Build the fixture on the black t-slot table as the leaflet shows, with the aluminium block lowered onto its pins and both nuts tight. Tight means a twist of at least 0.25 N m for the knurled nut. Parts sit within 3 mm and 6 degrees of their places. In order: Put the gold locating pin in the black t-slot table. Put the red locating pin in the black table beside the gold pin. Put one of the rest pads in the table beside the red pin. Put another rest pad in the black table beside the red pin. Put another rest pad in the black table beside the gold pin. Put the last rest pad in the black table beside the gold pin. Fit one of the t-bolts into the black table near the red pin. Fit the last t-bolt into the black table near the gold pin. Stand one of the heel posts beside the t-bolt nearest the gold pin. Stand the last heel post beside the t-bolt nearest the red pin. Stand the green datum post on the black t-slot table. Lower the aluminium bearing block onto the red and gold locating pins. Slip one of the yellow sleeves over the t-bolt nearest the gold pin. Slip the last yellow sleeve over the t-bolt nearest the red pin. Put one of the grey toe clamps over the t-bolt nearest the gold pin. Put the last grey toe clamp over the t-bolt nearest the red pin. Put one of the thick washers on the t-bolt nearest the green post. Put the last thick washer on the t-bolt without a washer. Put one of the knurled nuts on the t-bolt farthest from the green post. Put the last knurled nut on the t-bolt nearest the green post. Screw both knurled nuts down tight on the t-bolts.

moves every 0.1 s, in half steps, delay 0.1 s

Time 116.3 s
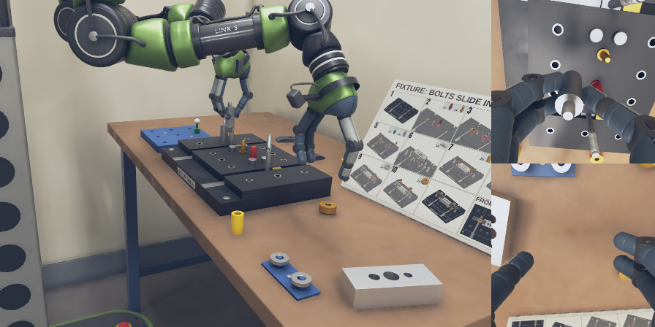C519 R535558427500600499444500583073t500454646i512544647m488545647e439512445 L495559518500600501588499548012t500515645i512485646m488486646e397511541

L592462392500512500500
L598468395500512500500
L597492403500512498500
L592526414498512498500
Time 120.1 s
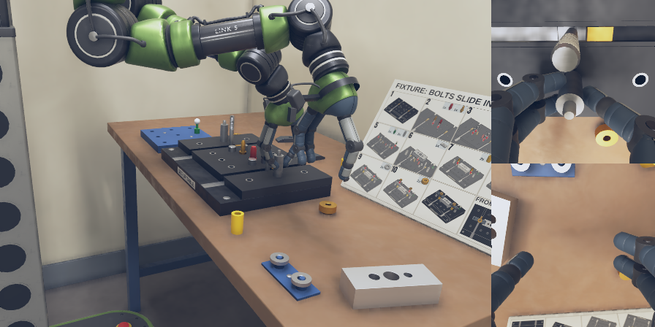C519 R535559427500600500444500583073t500454646i512544647m488545647e439512445 L523580490498600500593502537013t500516645i512485646m488486647e433498521

Lt500503500i500497500m500497500
Lt500503500i500496500m500496500
Lt500507500i500493500m500492500
hold
hold
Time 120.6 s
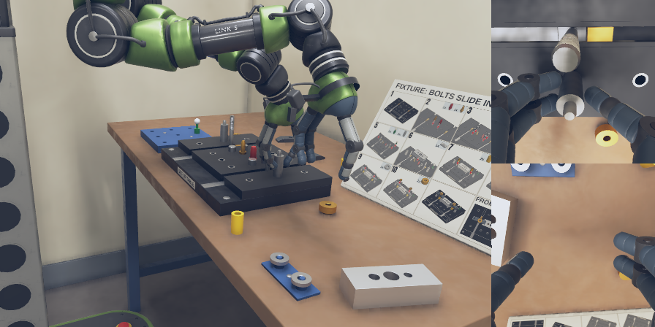C519 R535559427500600500444500583073t500454646i512544647m488545647e439512445 L522580490498600500593502537023t500520645i512480646m488481647e433498521

hold
hold
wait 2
L498486500
L498466502
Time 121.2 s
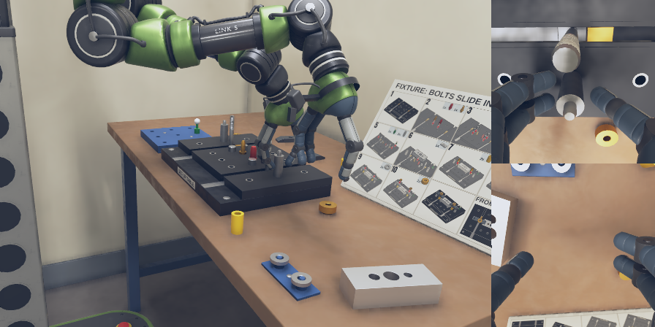C519 R535559427500600500444500583073t500454646i512544647m488545647e439512445 L522580490498600500593502537031t500525645i512476646m488476647e433498521

L493438508500498500500
L487412519
L475404542500494500500
L459412571500488500500
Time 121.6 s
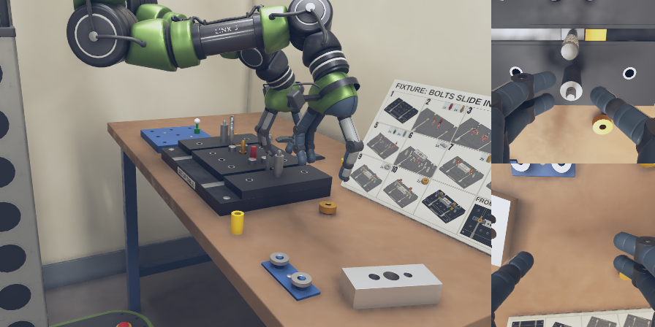C519 R535559427500600500444500583073t500454646i512544647m488545647e439512445 L522570491498600500593502538031t500525645i512476646m488476647e431500523

L445438596500484500500
L436464614502482500500
L433488624502480500500
L431498625502480500500
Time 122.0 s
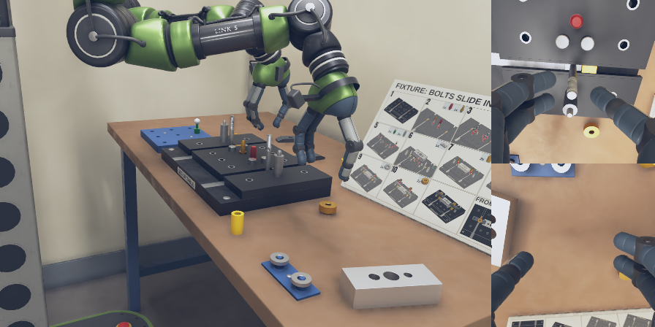C519 R535558427500600500444500583073t500454646i512544647m488545647e439512445 L514560506499600499589501545031t500525645i512476646m488476647e420506530

L431504625502478500500
L431504625502480500500
L431504625502480500500
L431504625500480500500
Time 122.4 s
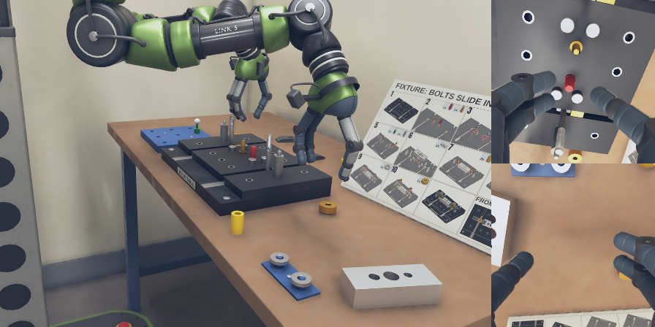C519 R535559427500600500444500583073t500454646i512544647m488545647e439512445 L503561526499600500583501555031t500525645i512476646m488476647e407510538

L429504625500480500500
L429504625502480498500
L431504625502480498500
L431504625502478498500
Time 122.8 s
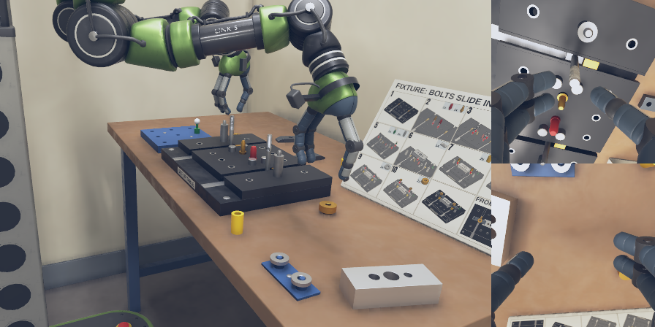C519 R535558427500600500444500583073t500454646i512544647m488545647e439512445 L492562547499600499577501564031t500525645i512476646m488476647e394511543

L433504626502478500500
L431504623502478500500
L431504623502480500500
L431504623502480500500
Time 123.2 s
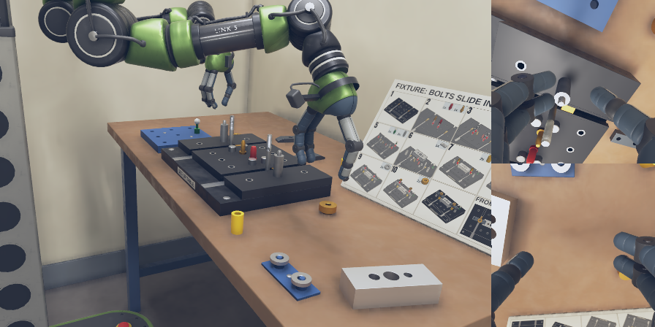C519 R535558427500600500444500583073t500454646i512544647m488545647e439512445 L481562567500600499568501573031t500525645i512476646m488476647e385511543

L431508623502480500500
L431516623502480500500
L438534612502482498500
L449558595502484498500
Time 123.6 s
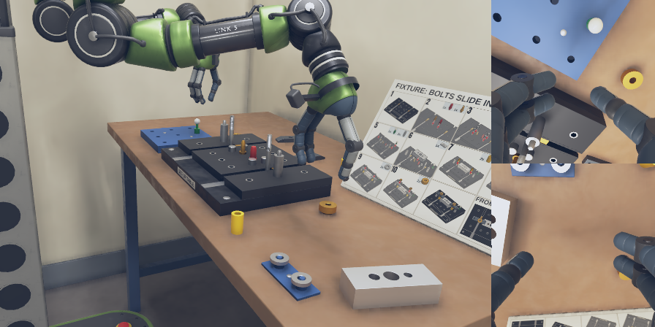C519 R535558427500600500444500583073t500454646i512544647m488545647e439512445 L471564587500600499560501580031t500525645i512476646m488476647e381511540

L463570568
L477572538502494500500
L489554517
L494532506502498500500
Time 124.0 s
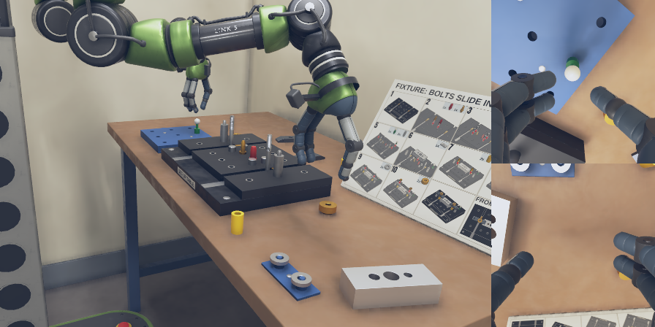C519 R535558427500600500444500583073t500454646i512544647m488545647e439512445 L465575598500600500555500584031t500525645i512476646m488476647e381511538

hold
hold
hold
hold
hold
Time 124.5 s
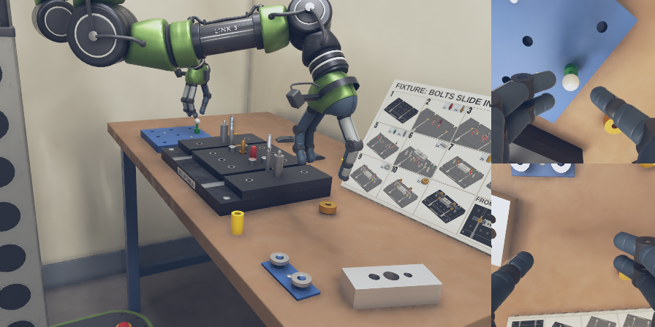C519 R535558427500600500444500583073t500454646i512544647m488545647e439512445 L465577598500600500554500584031t500525645i512476646m488476647e382511538

hold
L500500498
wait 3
L498502500i500501500m500502500
L500516500t500499500
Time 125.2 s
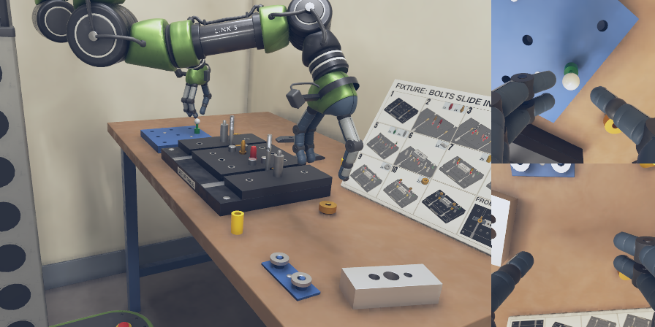C519 R535558427500600500444500583073t500454646i512544647m488545647e439512445 L465578598500600500554500584031t500525645i512476646m488476647e382511538

L500536500t500496499i500504499m500504499
L500554500t500499500i500501500m500501500
L500564500t500496499i500503499m500504499
L498560500t500498500i500502500m500502500
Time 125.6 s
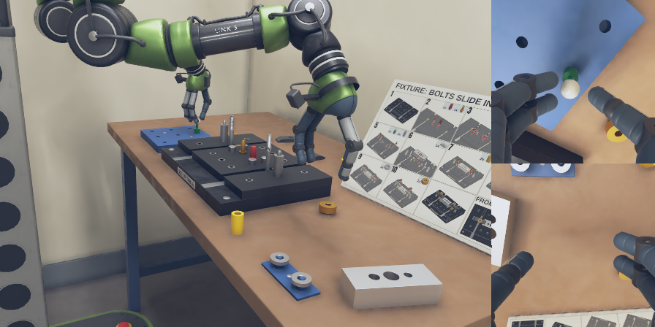C519 R535558427500600500444500583073t500454646i512544647m488545647e439512445 L465583598500600500554500584027t500523645i512478646m488479647e383511539

L498550500
L496532500t500495499i500504499m500505499
Lt500500501i500499500m500501500
Lt500496499i500503499m500504499
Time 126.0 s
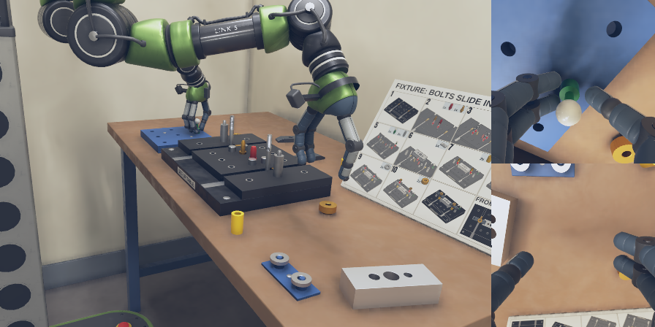C519 R535558427500600500444500583073t500454646i512544647m488545647e439512445 L465591598500600500554500584020t500519644i512481646m488482646e384511540

Lt500502501i500499501m500498501
Li500500501
hold
Lt500496500i500504500m500505500
hold
Li500505500
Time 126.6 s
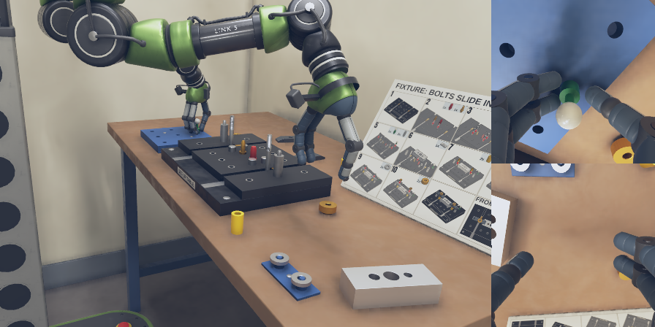C519 R535558427500600500444500583073t500454646i512544647m488545647e439512445 L465592598500600500554499584020t500519645i512482646m488482647e384511540

Lt500496500i500504500m500505500
Lt500496500i500504500m500505500
Lt500499500i500504500m500501500
Li500501500m500502499
Lt500495498i500503499m500505498
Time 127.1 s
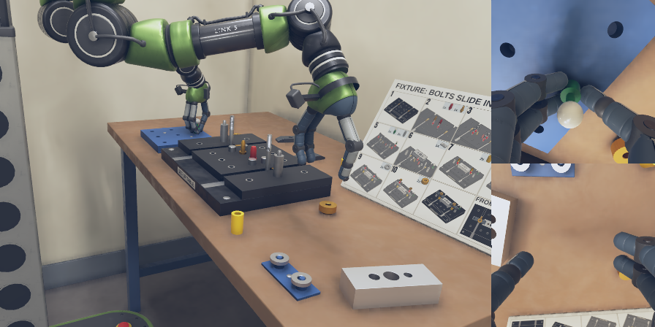C519 R535558427500600500444500583073t500454646i512544647m488545647e439512445 L465592598500600500554500584011t500515646i512487647m488487647e384511540

Lt500491496i500505497m500507497
Lt500490496i500506497m500508497
L500488500i500506497
L500472500t500492497m500508497
L505448488500498500500i500507498
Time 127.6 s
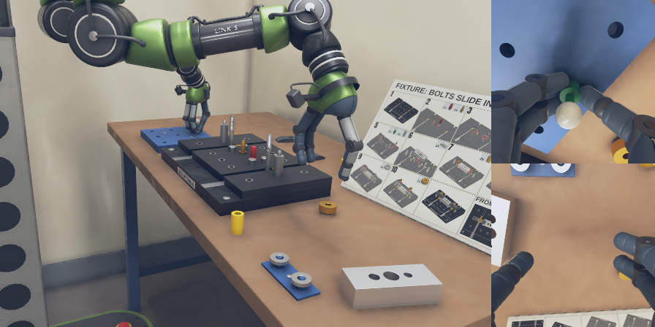C519 R535558427500600500444500583073t500454646i512544647m488545647e439512445 L465592598500600500554500584008t500513644i512487646m488488647e384511540

L514428471500496500500
L528422448500490500500
L539428427500486500500
L542446421500484500500
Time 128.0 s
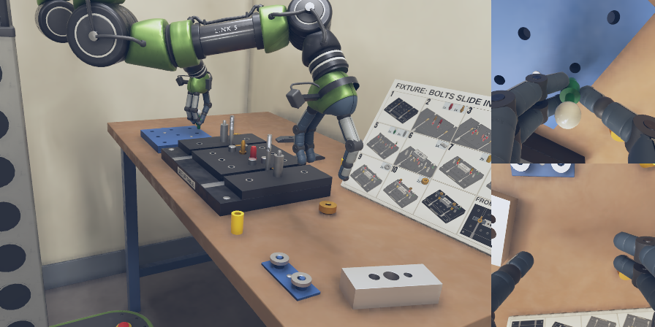C519 R535558427500600499444500583073t500454646i512544647m488545647e439512445 L467582594501600500553499585008t500513645i512488646m488488646e382511539

L539468431498488500500
L526486450498490500500
L514496473
L505498488
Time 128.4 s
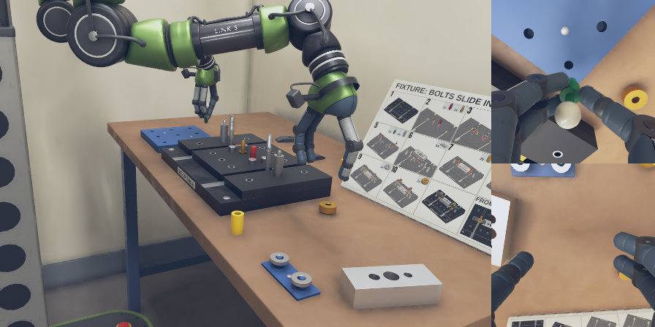C519 R535558427500600500444500583073t500454646i512544647m488545647e439512445 L474575583500600500546499589008t500513645i512488646m488488646e383511541

hold
hold
B500500499
B504501491
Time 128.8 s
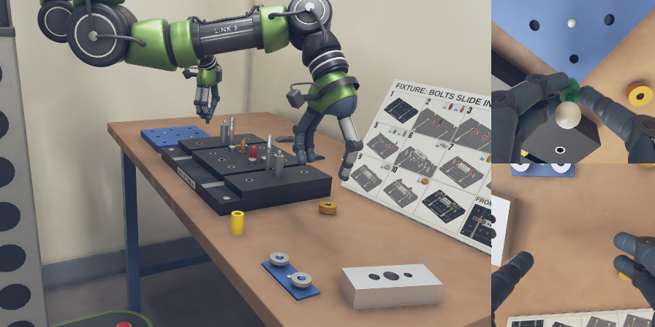C519 R535558427500600500444500583073t500454646i512544647m488545647e439512445 L474575582500600500545500589008t500513645i512488646m488488646e384511541

B511502477
B519504461
B526505447
L504502502500500502500 B531505435
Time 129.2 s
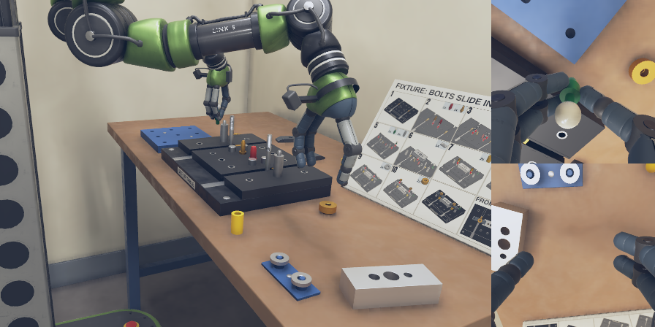C519 R534558419500600500451500587073t500454646i512544647m488545647e440512445 L485575578501600500552500585008t500513645i512488646m488488646e390511545

B535505428
B536506426
B535506428
B531505434
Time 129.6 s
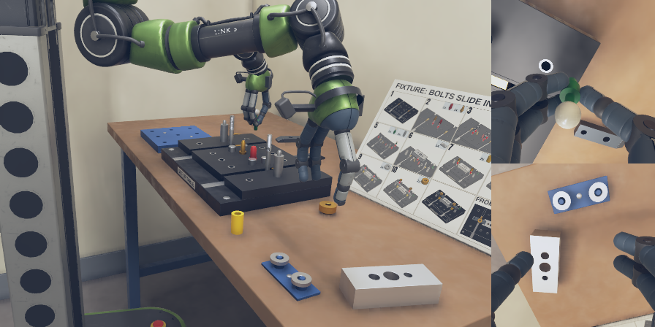C519 R530558402500600500469500595073t500454646i512544647m488545647e443512446 L515575567500600500568500573008t500513645i512488646m488488646e414511553

B526504445
B519503459
B512502475
hold
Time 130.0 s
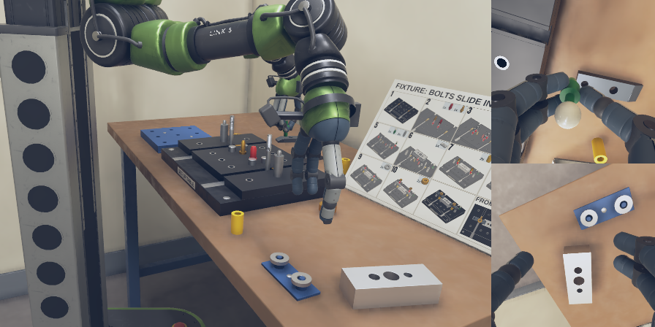C519 R525559389500600500483500599073t500454646i512544647m488545647e445512446 L534576555500600500578500563008t500513645i512488646m488488646e433511556

hold
hold
hold
hold
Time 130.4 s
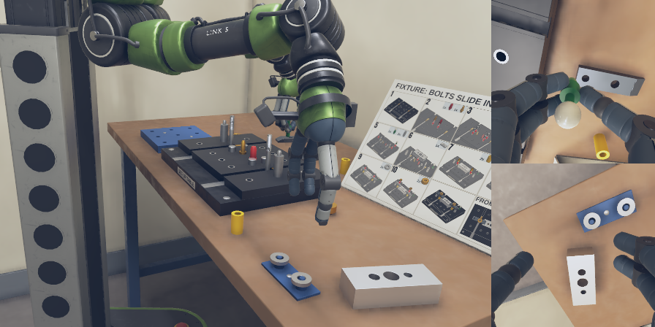C519 R524558388500600500484500599073t500454646i512544647m488545647e445512446 L534575554500600500578500562008t500513645i512488646m488488646e435511556

hold
hold
hold
hold
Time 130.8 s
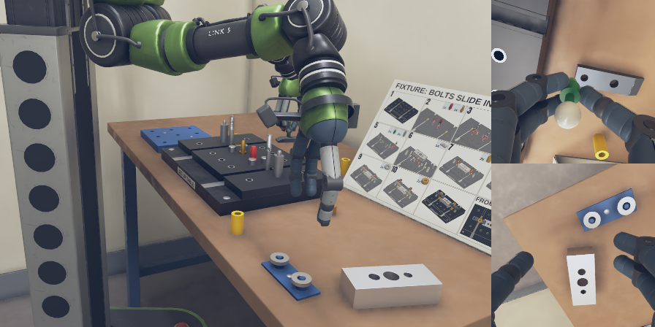C519 R525559388500600500484500599073t500454646i512544647m488545647e445512445 L535575554500600500578500562008t500513645i512488646m488488646e436511556

hold
hold
hold
R514508503 L501500482500496500500
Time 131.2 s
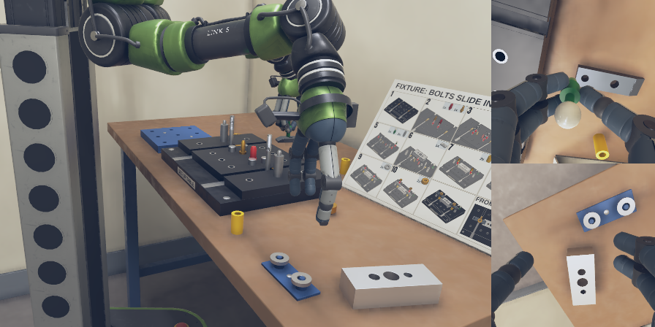C519 R524558388500600500484500599073t500454646i512544647m488545647e445512445 L534575554500600500578500562008t500513645i512488646m488488646e435511556

R530520506 L501500462500494500500
R553534512 L503500434500490500500
R569546515 L504502412500486500500
R585556518 L508502394500482500500
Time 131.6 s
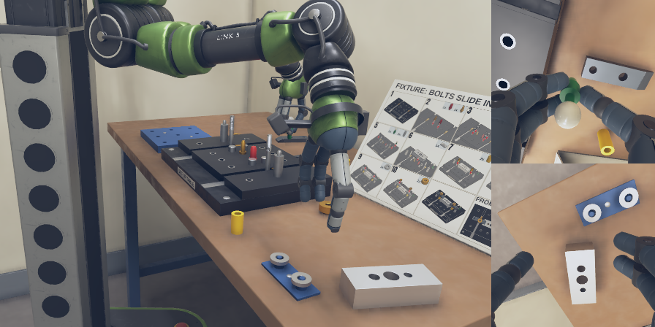C519 R530562389500600500484500599073t500454646i512544647m488545647e448512444 L535576548500600500576500565008t500513645i512488646m488488646e437511556

R595562519 L508502382500480500500
R601568521 L509502374500478500500
R599570521 L509502372498478500500
R589570520 L509502372498478500500t500493498i500508497
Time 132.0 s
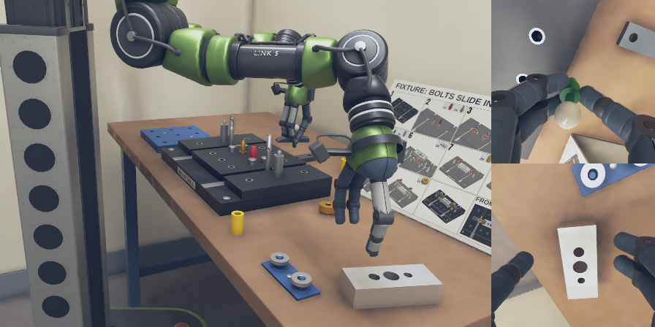C519 R545572392499600500484500599073t500454646i512544647m488545647e460511440 L537576529500600501568499573008t500513645i512488646m488488646e445511554

R577566518 L507502374498480500500
R557558512 L506504384500480500500
R537548511 L505506396500482500500
R518532505 L504508418500486500500
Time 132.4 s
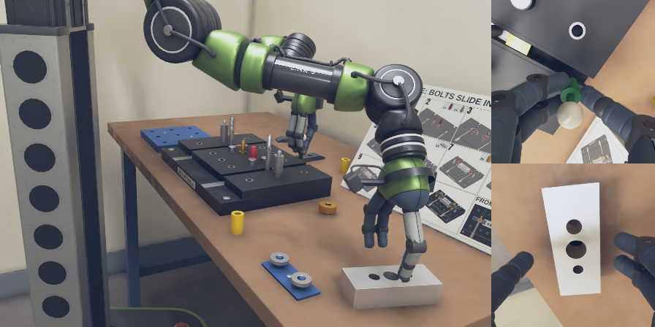C519 R558583395499600500484500599073t500454646i512544647m488545647e473507437 L538577509501600501559499580008t500513645i512488646m488489646e456510545

L502510440498490502500
L500508466
hold
hold
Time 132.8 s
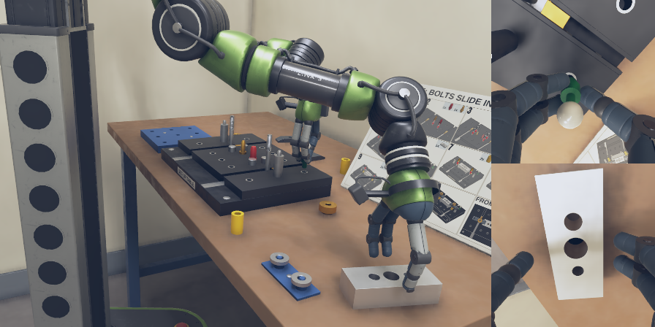C519 R559587395500600500484500599073t500454646i512544647m488545647e477506436 L539579499500600500555500584008t500513645i512488646m488489646e463508538

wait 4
R498496502
hold
hold
hold
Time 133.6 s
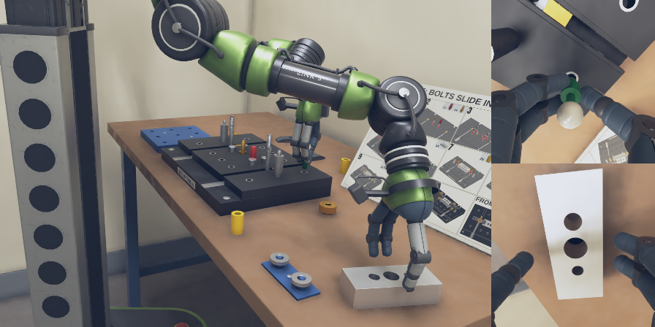C519 R559586395500600500484500599073t500454646i512544647m488545647e477506436 L539579499500600500555500584008t500513645i512488646m488489646e463507538

L498502502500500498500
L498506502
L498510502
L498512500500500498500
L500512500
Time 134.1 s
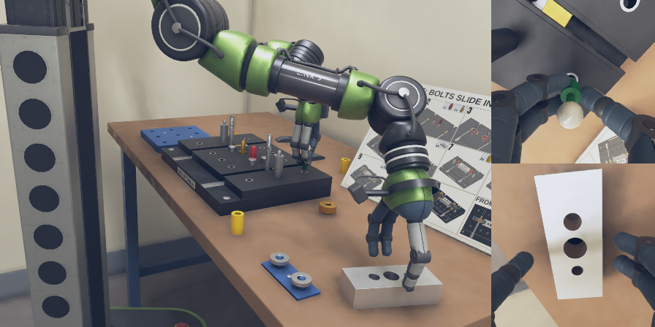C519 R559586395500600500484500599073t500454646i512544647m488545647e477506436 L539580499500600500555500584008t500513645i512488646m488489646e463507538

L500514500
L500514502
L498514502
L498514502
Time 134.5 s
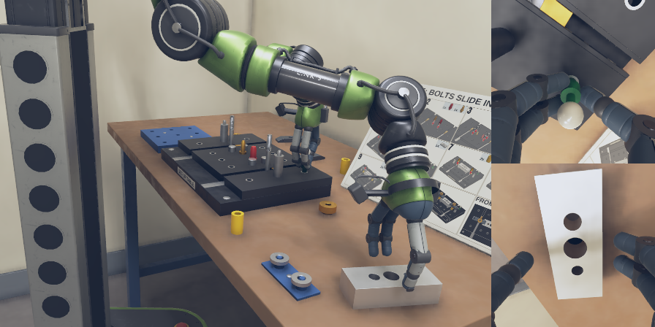C519 R559586395500600500484500599073t500454646i512544647m488545647e477506436 L539582499501600500555499584008t500513645i512488646m488489646e464507537

L498512502
L498508502
hold
hold
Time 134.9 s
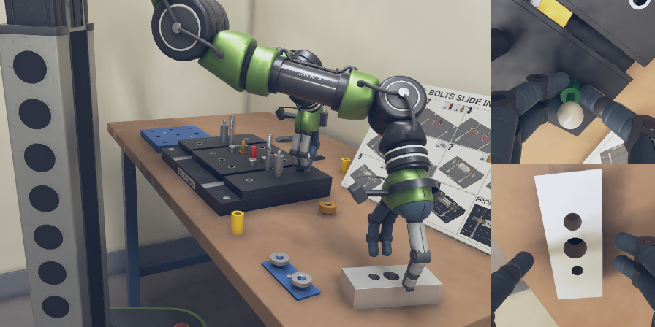C519 R559586395500600500484500599073t500454646i512544647m488545647e477506436 L539585499501600500555499584008t500513645i512488646m488489646e464507537

hold
Lt500492497i500507497m500506498
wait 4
R498516504 L500500504t500495498i500504498m500504498
R500534506502500498500t500504500i500497500m500497500 Lt500499500i500501500m500501500
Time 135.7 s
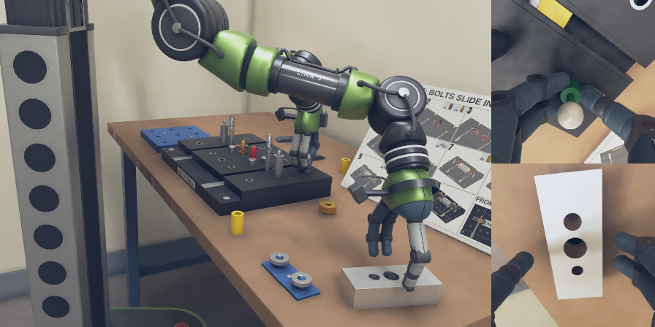C519 R559586395500600500484500599073t500454646i512544647m488545647e477506436 L539585499501600500555499584008t500513645i512488646m488489647e464507537

R500546506t500503500 Lt500501500i500499500m500499500
R500542504i500498500m500498500 L498496502t500503500i500498500m500497500
R498528502t500507499i500494499m500494499 L498484502t500504500i500497500m500496500
R498514502t500501500i500499500m500499500 L498466502t500507500i500493500m500492500
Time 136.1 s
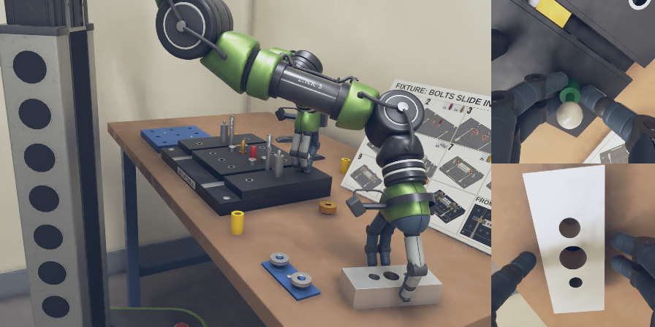C519 R559593396500600501484499599068t500457646i512542647m488543647e479505435 L539585499501600500555499584011t500515645i512486646m488487647e464507537

Rt500506500i500495500m500495500 L498446502t500506500i500492500m500492500
Rt500498500i500501500m500501500 L498434502i500495500m500495500
L496434502t500502500
Rm500501500 L496444502
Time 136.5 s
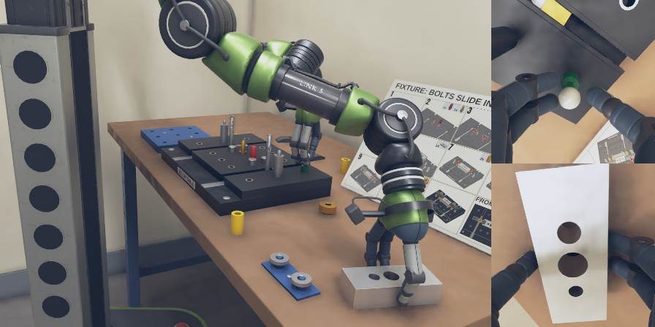C519 R559595396500600501484499599060t500462646i512539647m488539647e480505435 L539578499501600500555499584025t500521645i512479646m488479647e463508538

L498464502
hold
hold
hold
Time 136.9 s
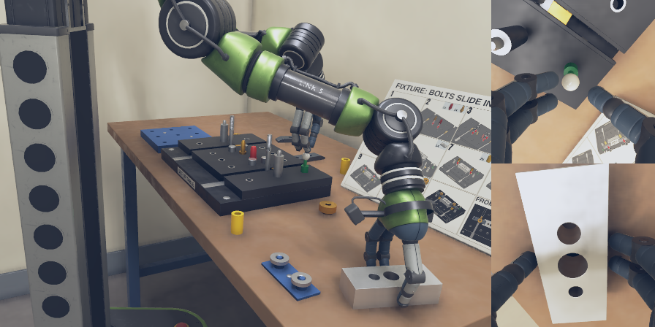C519 R559595396501600501484499599064t500459645i512540646m488540647e480505435 L539571499501600500555499584026t500522645i512479646m488479647e462508539

hold
Rt500505500i500495500m500495500 L493488516t500506500i500494500m500494500
L488478533
Rt500505500i500495500m500495500 L479472565
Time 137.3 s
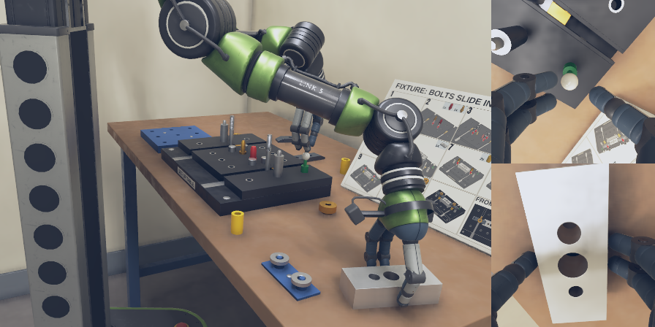C519 R559595396501600501484499599060t500461645i512538646m488538647e480505435 L539570500501600500555499584032t500525645i512476647m488476647e462508539

Rt500505500i500495500m500495500 L474474590
Rt500505500i500495500m500495500 L468476612
R498494504t500501500i500499500m500499500 L463480624
R497482508500498500500t500511498i500493499m500492499 L463482630
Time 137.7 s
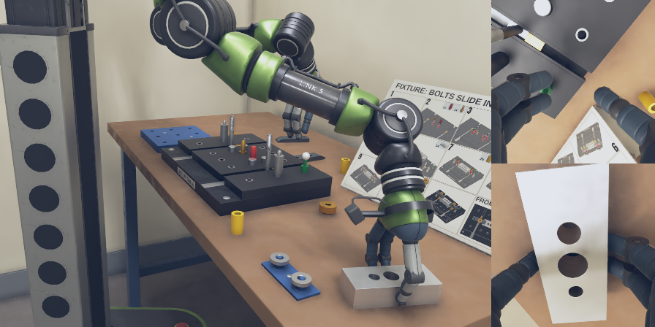C519 R559595396501600501484499599053t500464646i512534647m488534647e480505435 L535566514501600500555500584038t500528645i512473647m488473647e454510546

R497466516500494500500t500522494i500485497m500484497 L461484632
R495452542500484500500t500530490i500478494m500478494 L461484632
R493440568498474500500 L461482632
R489436599498464500500t500528491i500476494m500476494 L459482631
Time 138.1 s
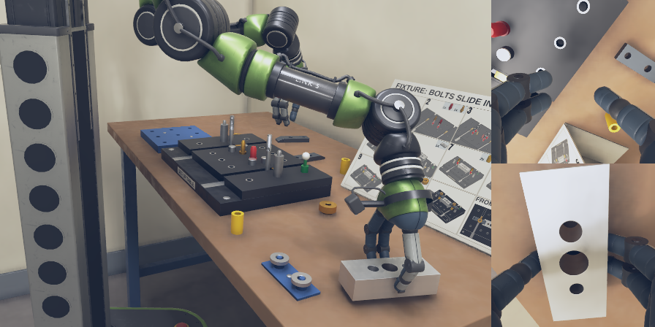C519 R559590399500600501480499598050t500467645i512534647m488534647e477506437 L529564535501600500555500584038t500528645i512473647m488473647e442512555

R484442615498456500500 L459484631
R481448625500452500500 L459484631502500500500
R477456627500452500500 L461484630
R475458625502452500500 L463484624
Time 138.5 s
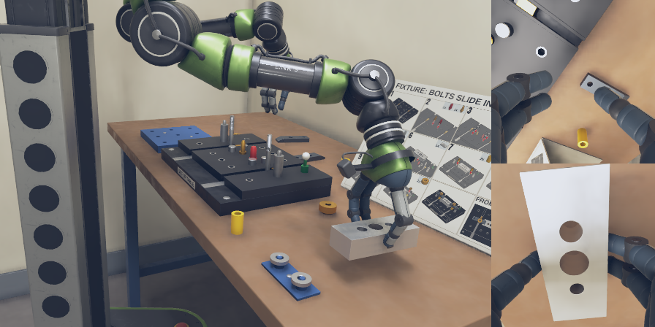C519 R557582417500600500457500590050t500467645i512534647m488534647e466510442 L523561556501600499555500584038t500528645i512473647m488473647e429511558

R473460624502452500500 L466486614
R471460622502452500500 L471488596502500500500
R467460622500452500500 L479490573
R463460620500450500500 L485494545
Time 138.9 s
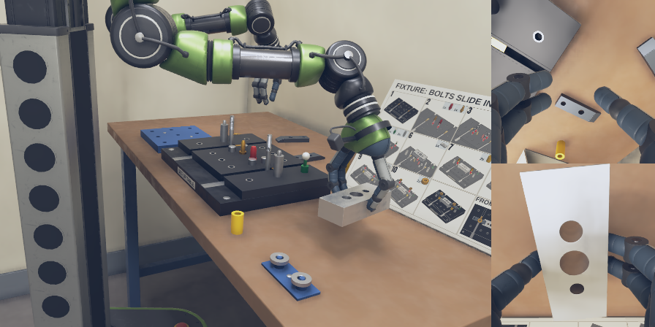C519 R553576437500600500435500576050t500467645i512534647m488534647e456511445 L518559574500600500555500584038t500528645i512473647m488473647e422510554

R459462619502450500500
R456462617502450500500
R454460617502452500500
R452460615502452500500
